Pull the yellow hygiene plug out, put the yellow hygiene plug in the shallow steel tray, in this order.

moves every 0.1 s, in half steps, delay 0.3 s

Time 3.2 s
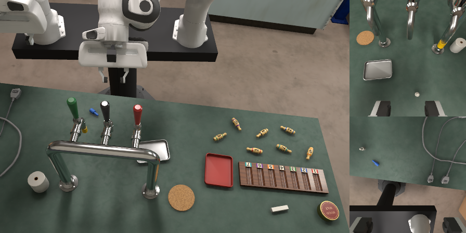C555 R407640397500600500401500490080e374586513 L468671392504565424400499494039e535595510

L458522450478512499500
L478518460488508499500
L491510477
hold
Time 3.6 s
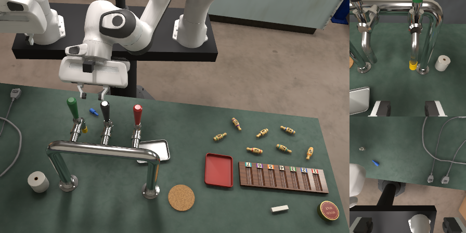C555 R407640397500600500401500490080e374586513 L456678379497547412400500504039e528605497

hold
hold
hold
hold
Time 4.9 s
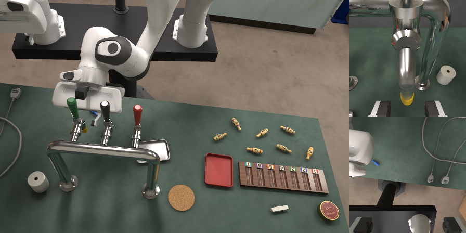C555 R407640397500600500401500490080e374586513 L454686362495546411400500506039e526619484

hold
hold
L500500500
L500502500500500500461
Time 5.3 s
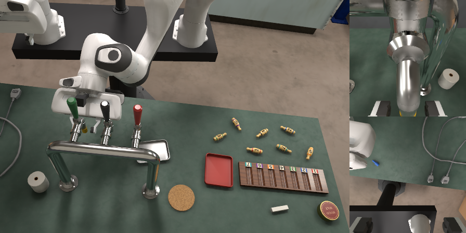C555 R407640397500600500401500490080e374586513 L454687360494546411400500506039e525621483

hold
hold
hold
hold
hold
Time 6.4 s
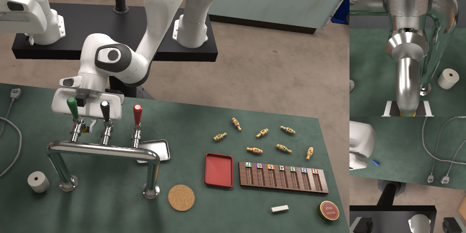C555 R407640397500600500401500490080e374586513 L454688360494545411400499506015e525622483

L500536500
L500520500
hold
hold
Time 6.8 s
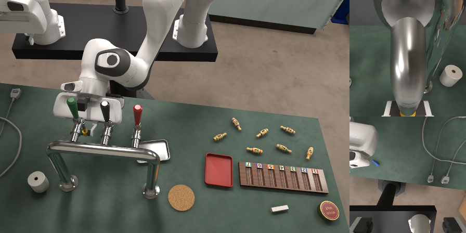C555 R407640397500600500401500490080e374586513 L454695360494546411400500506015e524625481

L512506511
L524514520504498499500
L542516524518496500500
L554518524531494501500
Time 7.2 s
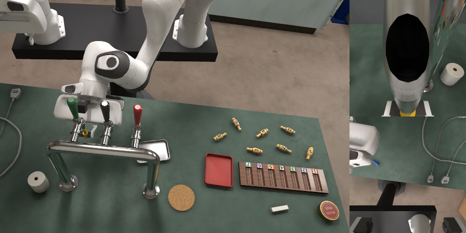C555 R407640397500600500401500490080e374586513 L455696361494546411400499506015e525624481

L563516520534494501500
L561518520536494502500
L564520518538492502500
L564518518536492502500
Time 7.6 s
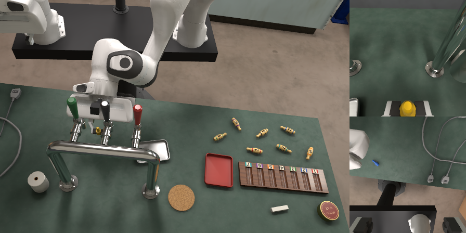C555 R407640397500600500401500490080e374586513 L466700366497561421400498502015e531618483

L562518516536494502500
L563520514537494500500
L563520514537492500500
L560522515536492502500
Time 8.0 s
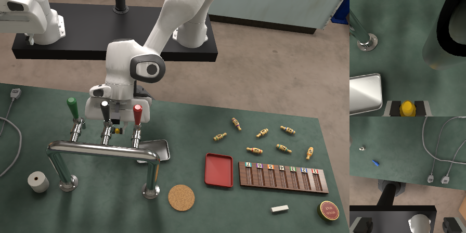C555 R407640397500600500401500490080e374586513 L480704371500581441400497496015e541615484

L561524513536492502500e543512491
L559530511537492500500
L555536510536492502500
L545538508534494501500
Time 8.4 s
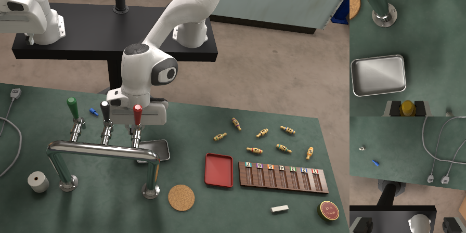C555 R407640397500600500401500490080e374586513 L494709374502594466401498490015e550616483

L534536503522496501500
L516532501510498500500
L504518501504498499500
hold
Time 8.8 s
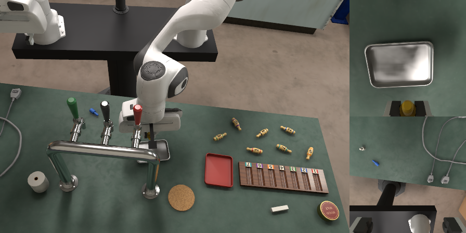C555 R407640397500600500401500490080e374586513 L504717376501599490401499486015e555622479

hold
hold
L505516497
L508534493
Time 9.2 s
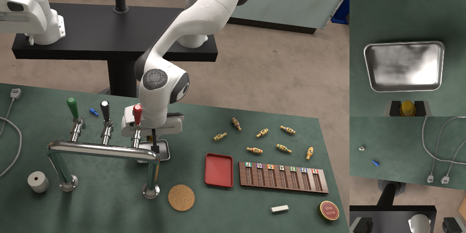C555 R407640397500600500401500490080e374586513 L505719376502600492401500485015e555624478

L506544493
L501540494
L501530494
L503526497
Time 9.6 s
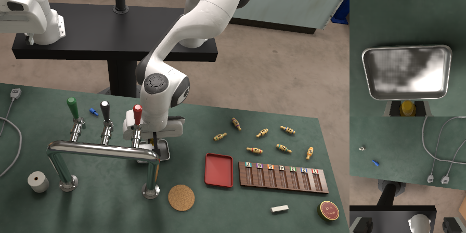C555 R407640397500600500401500490080e374586513 L506726375501600492401500484015e555627476

L500516498
L498510500
hold
hold
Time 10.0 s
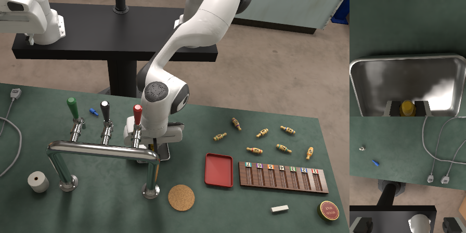C555 R407640397500600500401500490080e374586513 L506731374502600492401500485015e554630474

L500500500
hold
L500500500500500500519
hold
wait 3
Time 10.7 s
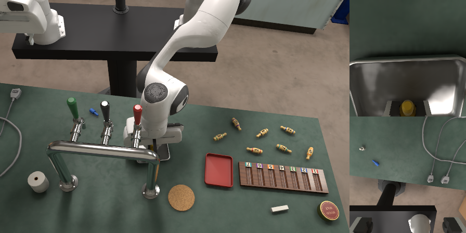C555 R407640397500600500401500490080e374586513 L506732374502600492401500485015e554631474

hold
L500498500
L500484502
L501464504e510480510
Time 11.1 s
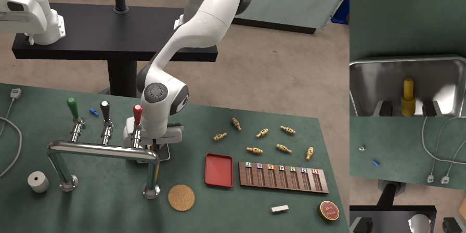C555 R407640397500600500401500490080e374586513 L506732374502600492401500485034e554631474

L500440510
L500422516
L497410524
L500412529
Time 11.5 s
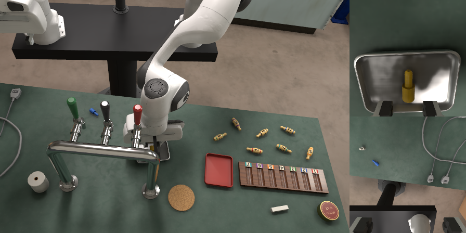C555 R407640397500600500401500490080e374586513 L506724375502600491401500485034e555626477

L502432529
L501454525
L501480515
L501494504500500500500
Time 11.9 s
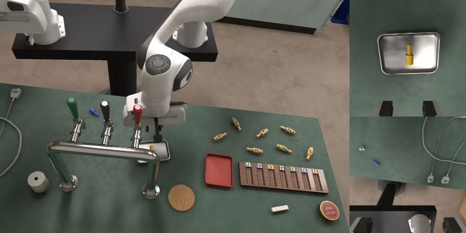C555 R407640397500600500401500490080e374586513 L506706381502600491401500485034e556614485

hold
hold
hold
hold
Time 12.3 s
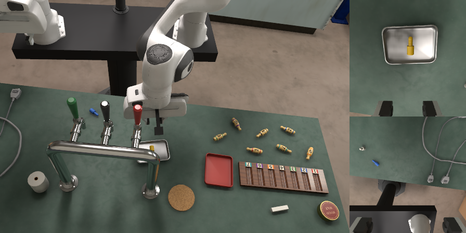C555 R407640397500600500401500490080e374586513 L506703383501600491401500485034e556611487

hold
hold
hold
hold
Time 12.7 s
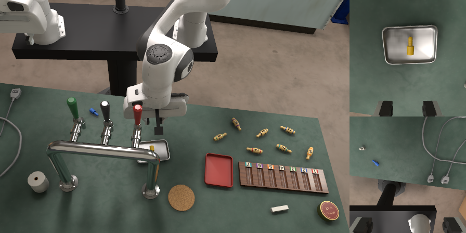C555 R407640397500600500401500490080e374586513 L506703383501600491401500485034e556611487

hold
hold
hold
hold
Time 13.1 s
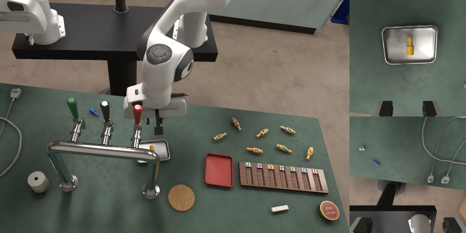C555 R407640397500600500401500490080e374586513 L506703383501600491401500485034e556611487

done
